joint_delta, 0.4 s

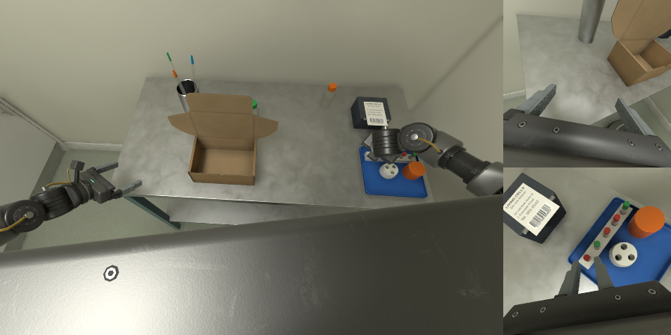R joints 17 51 -41 90 -43 -63 -46, 466 -504 80, 31 -41 -86, -79 -61 0, 26. L joints 15 62 -61 86 -4 13 -130, 467 377 101, 59 -57 -58, -67 -74 5, 110. Torso joints 945. Base. Camera 110 -7 818, 42 -5 -91, -11 -99 0

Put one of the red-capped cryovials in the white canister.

R518492449434592545438500 L499500500500501501500500
